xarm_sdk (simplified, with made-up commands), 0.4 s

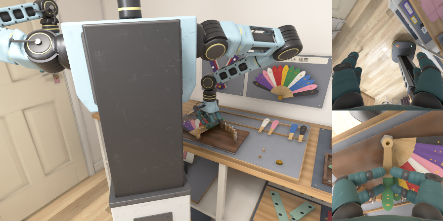R 272 -313 850, 0 0 -100, 91 41 0, 6, tips 19 -11 109, 19 12 109, -19 14 109, -19 -13 109. L 362 306 1165, 0 0 -100, 0 -100 0, 112, tips 19 66 131, 19 -66 131, -19 -66 131, -19 66 131. Base. Camera -574 8 1322, 91 -13 -40, -16 -99 -5
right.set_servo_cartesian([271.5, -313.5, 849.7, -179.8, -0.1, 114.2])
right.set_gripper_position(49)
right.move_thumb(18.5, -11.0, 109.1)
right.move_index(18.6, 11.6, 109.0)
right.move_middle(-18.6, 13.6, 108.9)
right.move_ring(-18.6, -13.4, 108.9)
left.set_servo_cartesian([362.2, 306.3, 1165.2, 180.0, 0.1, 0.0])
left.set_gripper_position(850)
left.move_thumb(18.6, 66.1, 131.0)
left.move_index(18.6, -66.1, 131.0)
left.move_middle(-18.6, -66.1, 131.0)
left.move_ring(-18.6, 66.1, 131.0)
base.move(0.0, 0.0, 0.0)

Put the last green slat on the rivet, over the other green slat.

right.set_servo_cartesian([270.6, -314.4, 829.2, -180.0, 0.4, 114.2])
right.set_gripper_position(0)
right.move_thumb(18.5, -9.1, 107.1)
right.move_index(18.6, 8.6, 107.0)
right.move_middle(-18.6, 10.6, 107.9)
right.move_ring(-18.6, -10.4, 106.9)
left.set_servo_cartesian([362.2, 306.3, 1165.2, 179.9, 0.2, 0.0])
base.move(0.0, 0.1, 0.0)
